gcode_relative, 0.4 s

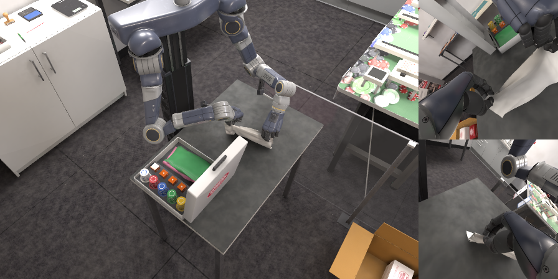R 290 41 112, 0 0 -100, -36 93 0, 0, tips 16 45 122, 23 58 124, 5 56 124, -10 43 56, -22 42 51. L 451 132 103, 6 3 -100, -36 93 1, 0, tips 17 -44 122, 24 -57 125, 5 -55 124, -10 -43 56, -22 -42 51. Base. Camera 1009 -620 1284, -48 36 -80, 62 79 -2

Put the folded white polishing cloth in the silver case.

T1 G91 G1 X-2.8 Y-0.6 Z26.9 A-0.1 B-0.1 C5.7 S0.0
T1 M100 (thumb) -0.1 1.2 -0.4
T2 G91 G1 X-12.9 Y13.2 Z21.1 A0.5 B-1.8 C5.9 S0.0
